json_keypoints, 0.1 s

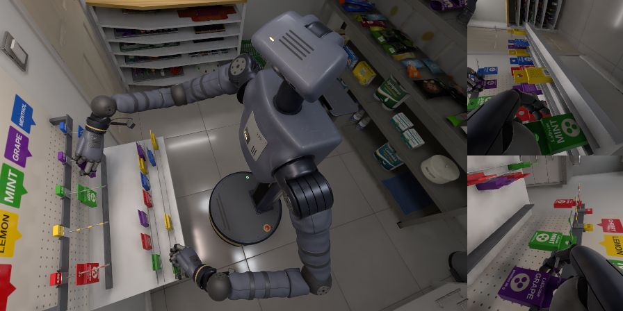R 679 -143 234, 71 0 -70, -1 100 -1, 47, tips 15 15 124, 24 78 125, 6 78 125, -11 43 56, -22 41 51. L 463 259 68, 71 0 -71, 0 100 0, 62, tips 15 -8 124, 24 -85 125, 6 -86 126, -10 -41 66, -22 -39 59. Base. Camera 346 311 948, -23 -42 -88, -94 31 9
{"right": {"points": [593.7, -142.7, 318.6, 679.4, -176.4, 234.6, 679.1, -109.0, 234.2], "thumb": [14.7, 15.2, 124.0], "index": [23.9, 77.6, 125.2], "middle": [6.4, 77.6, 125.1], "ring": [-10.5, 42.6, 55.7], "little": [-22.0, 41.1, 51.0]}, "left": {"points": [378.0, 259.2, 153.4, 462.9, 300.0, 68.4, 462.6, 217.8, 68.4], "thumb": [14.6, -8.3, 124.2], "index": [23.8, -85.2, 125.4], "middle": [6.4, -85.7, 125.7], "ring": [-9.5, -40.8, 65.6], "little": [-21.7, -39.4, 59.4]}, "base": [0.0, 0.0, 0.000]}

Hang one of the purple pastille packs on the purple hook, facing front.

{"right": {"points": [593.7, -142.5, 318.0, 679.3, -169.3, 234.0, 679.1, -115.9, 233.7], "thumb": [15.2, 17.7, 124.0], "index": [23.9, 75.6, 125.2], "middle": [6.4, 75.6, 125.1], "ring": [-10.8, 42.9, 55.5], "little": [-21.6, 41.1, 50.9]}, "left": {"points": [378.6, 259.5, 153.3, 463.4, 295.7, 68.3, 463.1, 222.8, 68.3], "thumb": [14.6, -13.3, 124.2], "index": [23.8, -80.2, 125.4], "middle": [6.4, -80.7, 125.7], "ring": [-9.5, -40.8, 65.7], "little": [-21.5, -39.4, 59.5]}}
